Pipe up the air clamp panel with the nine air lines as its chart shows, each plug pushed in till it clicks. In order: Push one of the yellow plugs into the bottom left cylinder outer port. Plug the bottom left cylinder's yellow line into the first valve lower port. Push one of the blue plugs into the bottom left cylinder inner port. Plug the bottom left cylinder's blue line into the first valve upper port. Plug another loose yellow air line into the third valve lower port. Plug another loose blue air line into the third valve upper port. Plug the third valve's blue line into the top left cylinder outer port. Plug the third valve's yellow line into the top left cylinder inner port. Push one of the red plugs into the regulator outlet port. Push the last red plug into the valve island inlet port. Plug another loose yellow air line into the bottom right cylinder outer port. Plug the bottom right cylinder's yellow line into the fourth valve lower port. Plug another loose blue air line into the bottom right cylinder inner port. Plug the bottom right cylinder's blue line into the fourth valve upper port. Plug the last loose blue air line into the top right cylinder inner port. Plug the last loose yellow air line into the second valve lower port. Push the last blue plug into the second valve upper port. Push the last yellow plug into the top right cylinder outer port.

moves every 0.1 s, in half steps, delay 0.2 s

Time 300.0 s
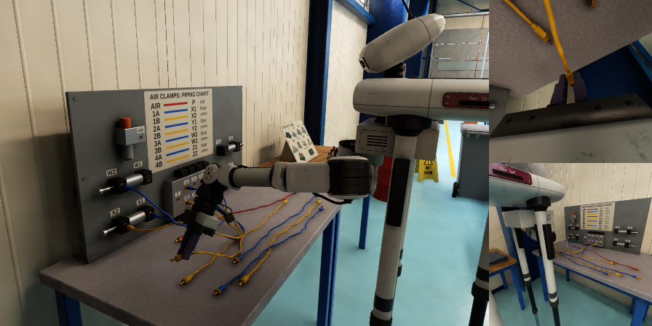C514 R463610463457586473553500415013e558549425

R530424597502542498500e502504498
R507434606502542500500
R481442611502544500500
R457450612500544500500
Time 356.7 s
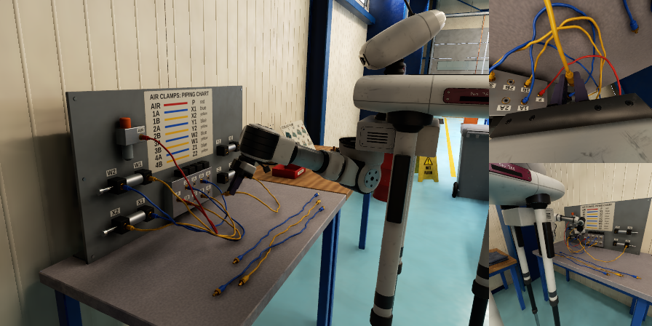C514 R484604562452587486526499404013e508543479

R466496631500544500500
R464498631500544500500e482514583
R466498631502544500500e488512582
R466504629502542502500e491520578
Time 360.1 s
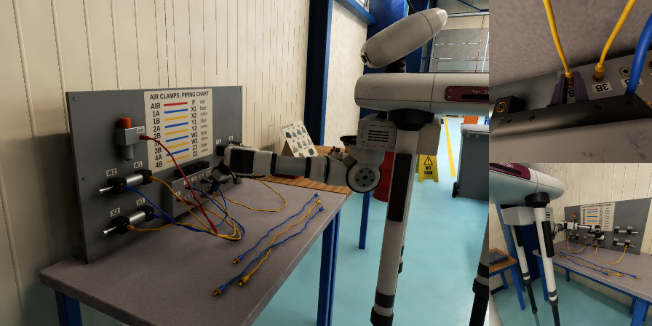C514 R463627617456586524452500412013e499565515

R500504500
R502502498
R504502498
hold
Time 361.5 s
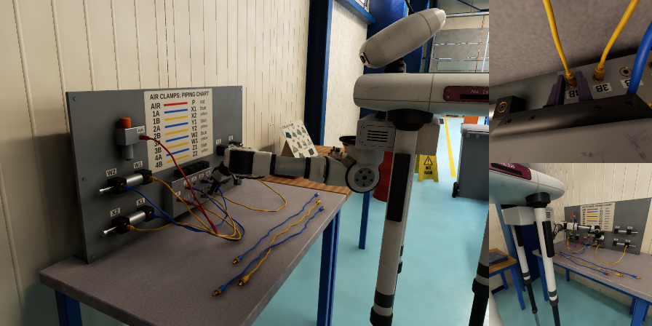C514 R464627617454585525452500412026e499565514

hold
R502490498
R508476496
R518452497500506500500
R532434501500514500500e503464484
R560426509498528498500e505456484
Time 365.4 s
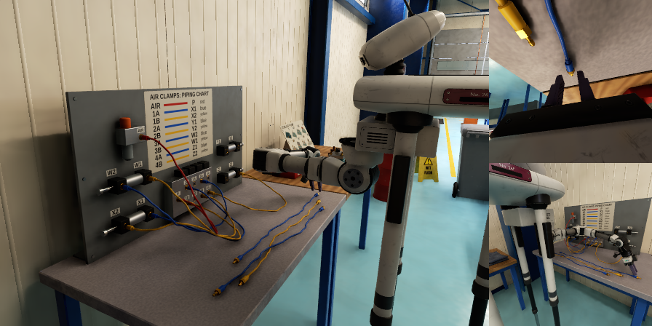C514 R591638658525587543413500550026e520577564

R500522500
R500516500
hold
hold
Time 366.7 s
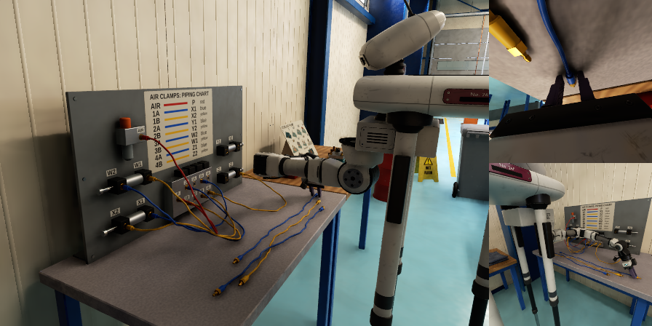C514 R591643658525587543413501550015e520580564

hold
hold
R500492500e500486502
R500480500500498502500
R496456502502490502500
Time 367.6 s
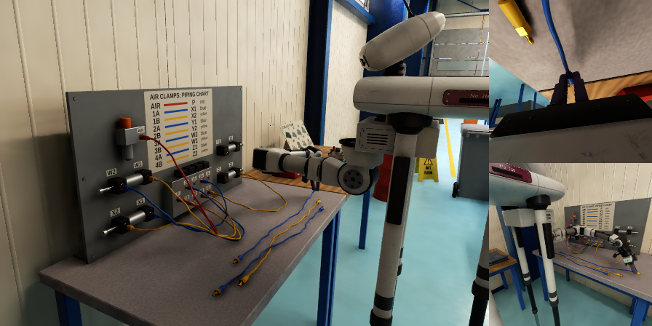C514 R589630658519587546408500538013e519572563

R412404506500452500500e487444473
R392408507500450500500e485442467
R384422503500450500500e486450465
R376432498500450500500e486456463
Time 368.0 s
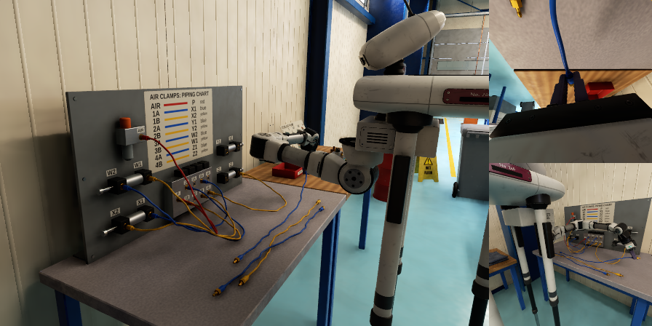C514 R571610659503587550400500506013e516559558

R370442492500450500500e486464463
R367456480500450502500e484470459
R367472468500448502500e482476455
R368494458500448502500e478486451
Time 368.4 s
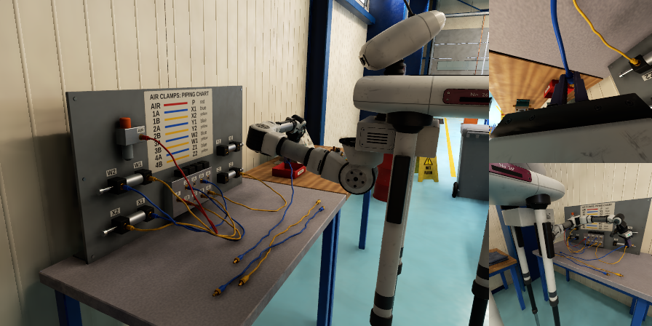C514 R545598657486587548404500471013e513551550

R370518452500450500500e478498455
R374540456500450500500e480510463
R377556465500450500500e485520477
R383568477500450502500e490530494
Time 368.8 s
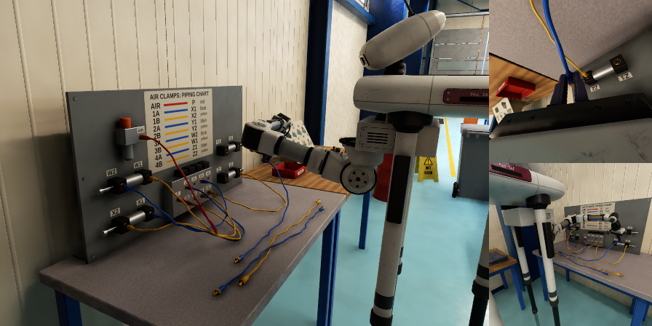C514 R515602648468587538424500435013e509550540

R390574487500454502500e496536510
R410570500500460502500e501538520
R434562507500470502500e507532530
R460546510500482502500
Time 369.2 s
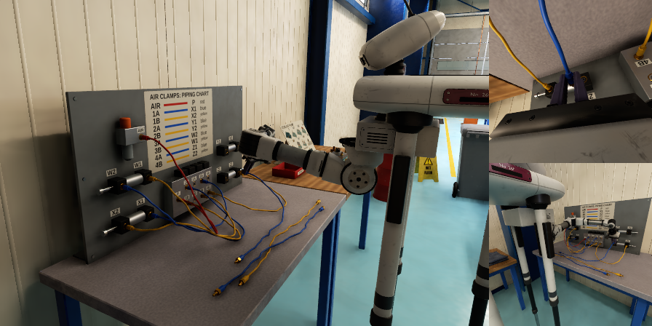C514 R494616646458587526448500415013e507557541

R476528509
R490514506
hold
hold
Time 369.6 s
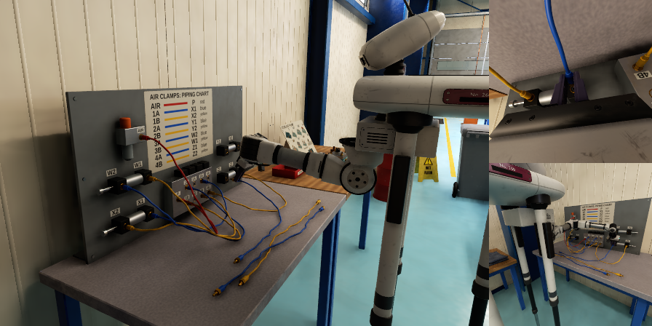C514 R490622647456587523453500412013e508561545

hold
hold
hold
R498500500
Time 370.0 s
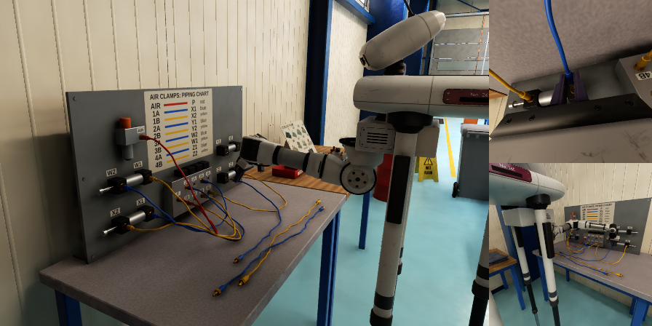C514 R490622647456586524452500412013e508561545

R494498506
R488498509
R483498511
R479500511
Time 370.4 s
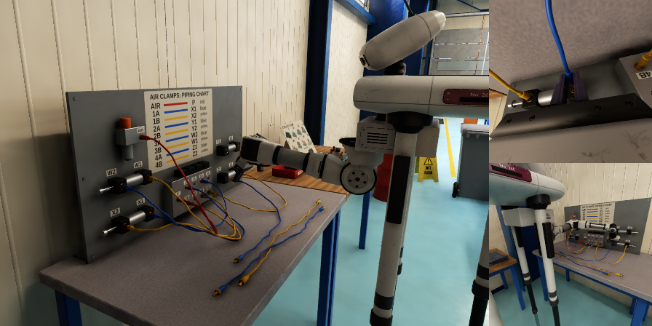C514 R489622648456587524452500412013e509562545

R479500513502500500500
R479500513
R481500511502500502500
R482500509
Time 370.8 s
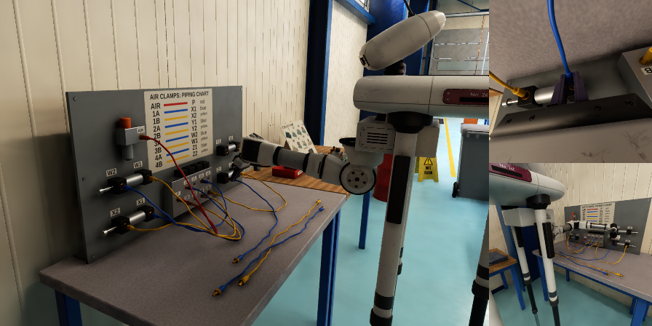C514 R485622651456587524453500412013e509563547

R484500509502502504500
R484500509
R484500509504500504500
hold
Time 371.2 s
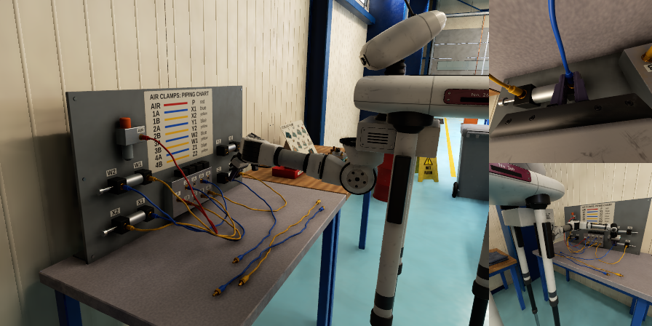C514 R483622652456586524452500412013e510564548

hold
R496500502e500490500
R500500500e498490494
R502500500
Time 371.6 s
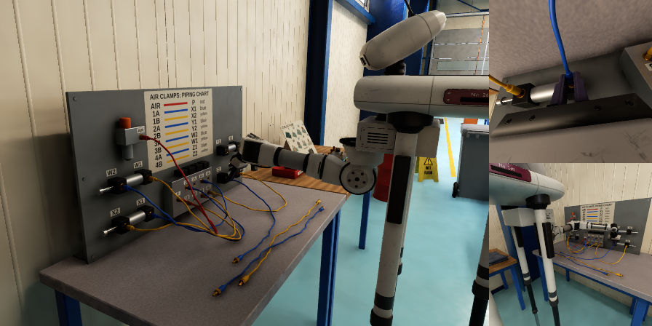C514 R482622652455586524453500412013e510563548

R502500498
hold
hold
R502500498500500500513
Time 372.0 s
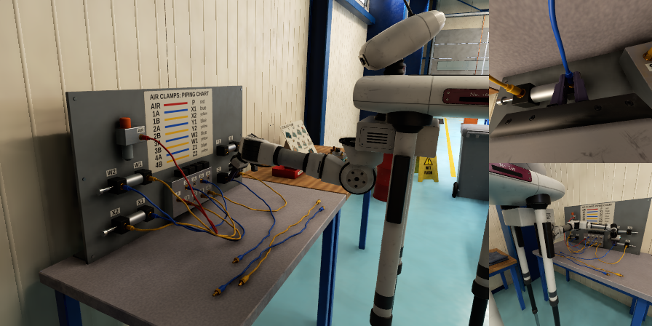C514 R482622652454585525452501412013e509563548

hold
hold
hold
hold
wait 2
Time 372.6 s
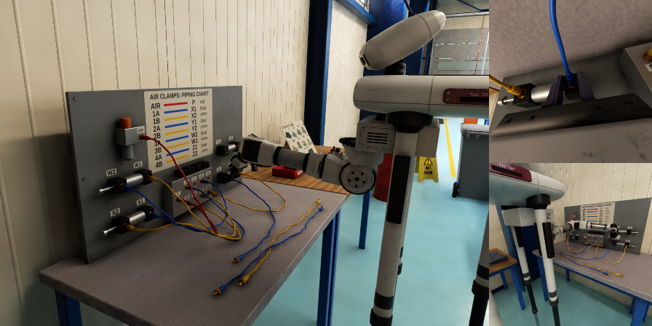C514 R483622652454585525452501412026e509563547

hold
R508492496
R515482487498500502500
R525466467498494502500
R530456445500486500500
R534452417500476498500e484456445
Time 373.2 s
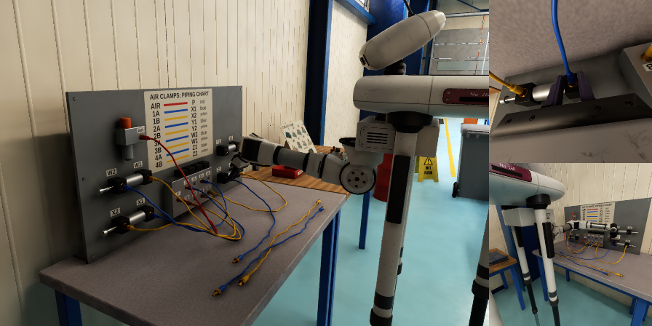C514 R485620650454585524453499412026e509560545

R529458389498468498500e483452431
R524464373498464498500e483456421
R520474367500462498500e486462417
R514480364500462500500
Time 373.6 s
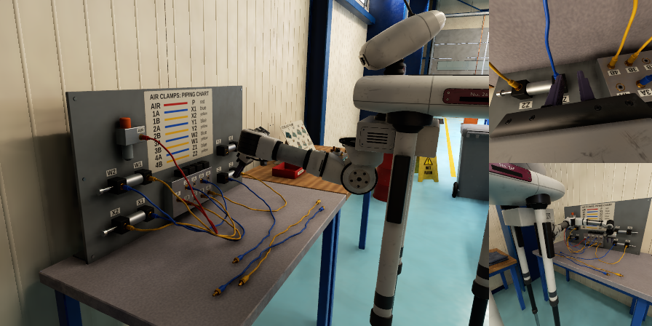C514 R492609628450585515472500404026e505551531

R512484362498462500500
R512488362498462498500e496478410
R512492362498462498500e500478406
R510496360498462498500e504484406
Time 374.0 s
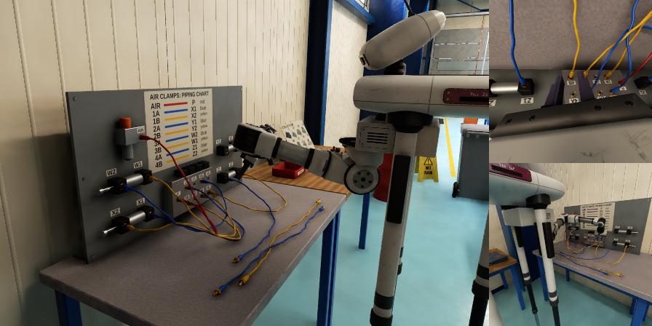C514 R494606604448585503494500400026e503546513

R510500360498462498500e508488404
R510508360498460498500e514490403
R510512362500460498500e520494403
R510520364500462498500e523504397
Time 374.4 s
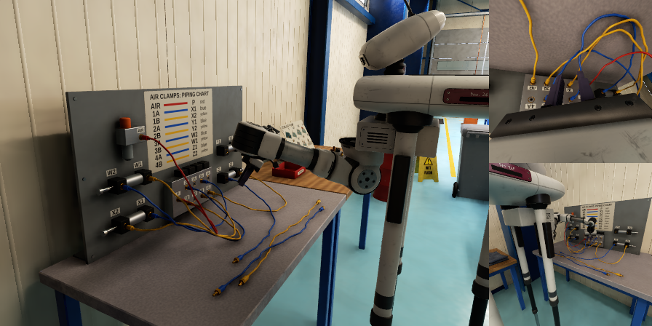C514 R497606572450586488524500403026e505543493

R510526364498462498500e527508397
R510534364498462498500e534510399
R510538366498462500500e540512400
R508544370500462500500e546518402
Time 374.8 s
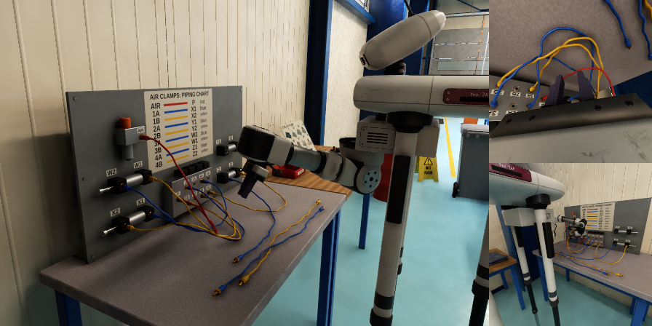C514 R499611545456586475548500413026e510544472

R508550374500464498500e552520402
R501556378500464498500e554526412
R497558386500466500500e553528424
R494556404500470500500e547522440
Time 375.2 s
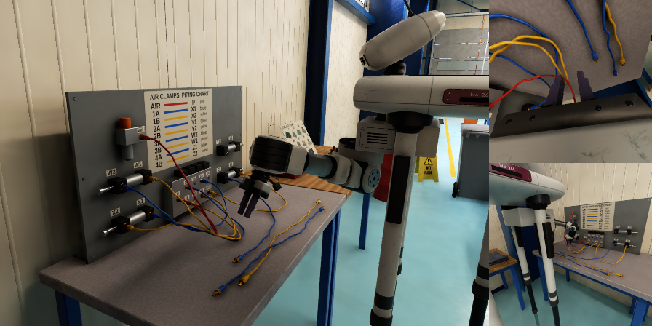C514 R500620522463587466567500426026e521549452

R489550425498478500500
R488536451498488500500
R491524474
R495512488
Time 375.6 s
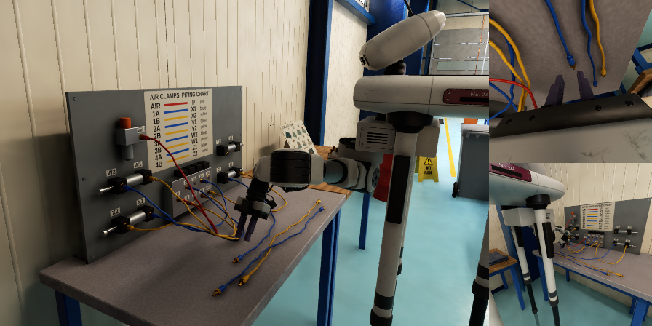C514 R498631503470586460580500440026e528553442

hold
hold
hold
hold
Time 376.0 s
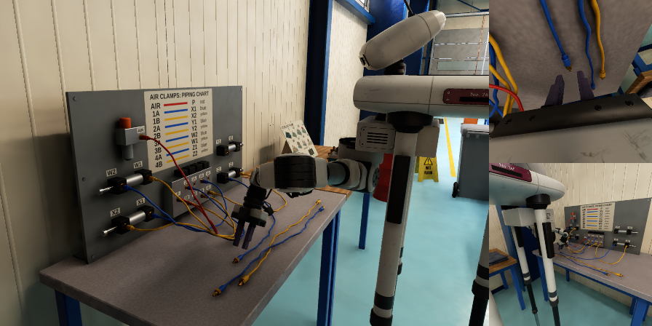C514 R497633501470586459580500440026e529554441

R498506500502498500500
R498514502
R498526502500496500500
R498534502500496500500
R498536500500496500500
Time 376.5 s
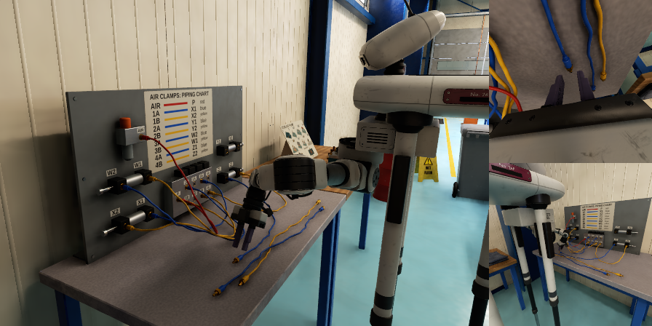C514 R497635501471587459581500441026e528556441

R500532500500496500500
R500524500
R500514500
R500506500
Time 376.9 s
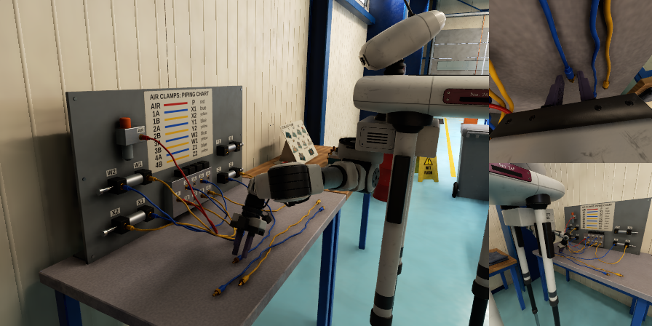C514 R496642501472587459583500444026e526561442

Re498494504
hold
R500500500
hold
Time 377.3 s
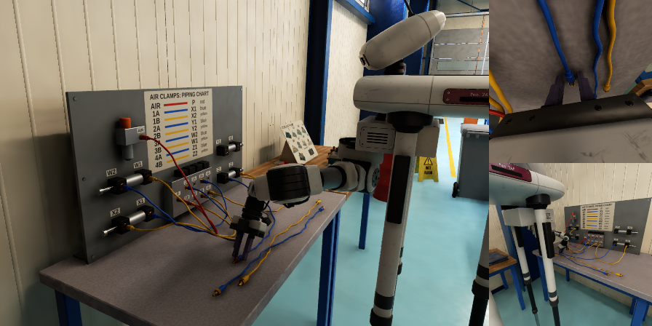C514 R496643501472587459583500444026e526560443

hold
R500500500500500500474
hold
hold
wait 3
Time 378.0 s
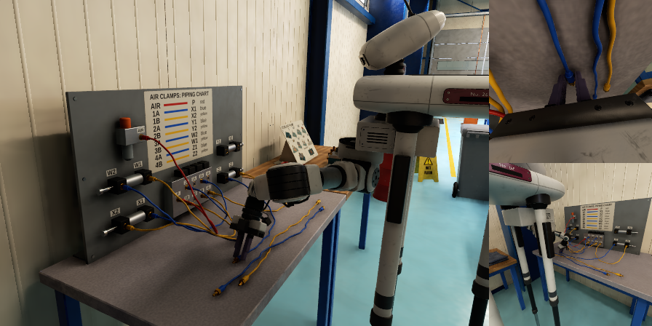C514 R496643501472587459583500444013e526560443

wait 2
R500492500
R500480502500502500500
R498460506500508500500
R497444512500516500500
R497426526502524500500e516448501
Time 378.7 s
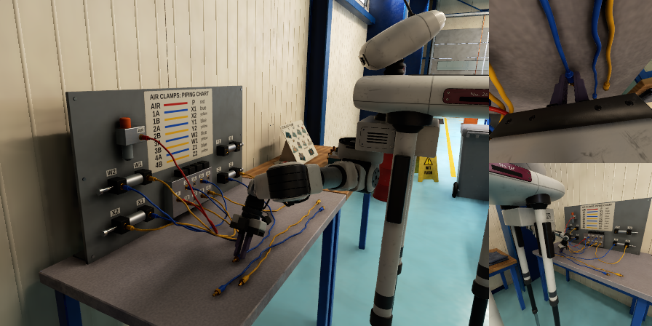C514 R496640502471587459582500443013e527558442

R494414546500530498500
R491410572500536498500
R490416594500540500500
R491430608500542500500e459470558
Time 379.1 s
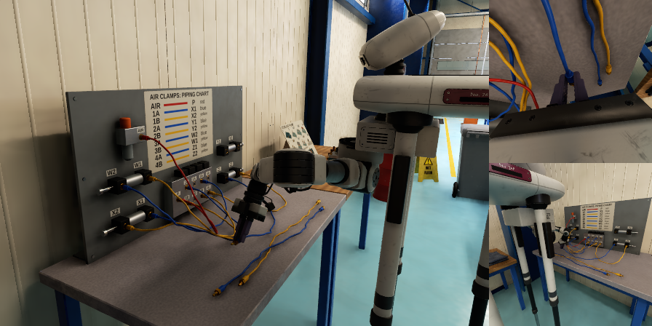C514 R495624508465587465570500429013e528548444

R493442618500542500500e453472570
R498456624502542500500e450480580
R504466628502542500500e450488586
R506476630500542500500e452492590
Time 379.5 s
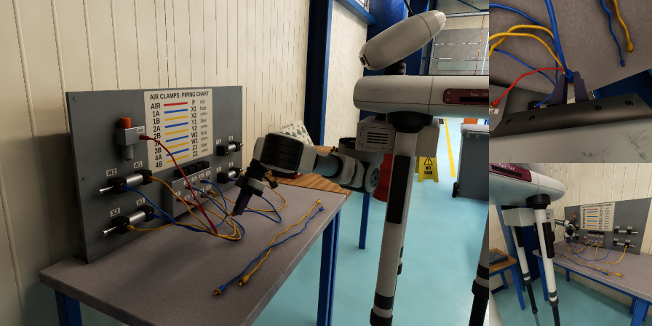C514 R494610534455587478543500410013e518542459

R504482632500544500500e456496594
R496486634502544500500e462502590
R486488632502542500500e468504587
R472492629502542500500e472512581
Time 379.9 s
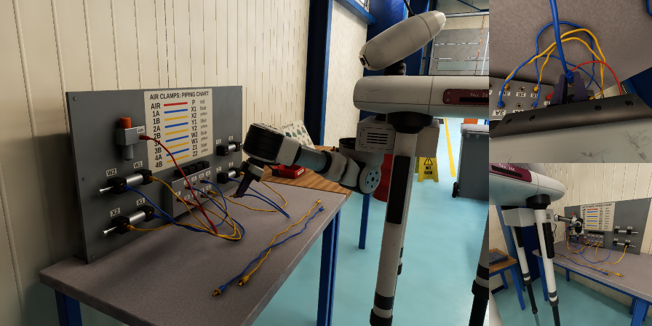C514 R495605561451587493514499401013e509541478

R460490626500544500500e477516575
R449492622500544500500e481520569
R443496620502542500500e483524565
R437504611502540500500e485530561
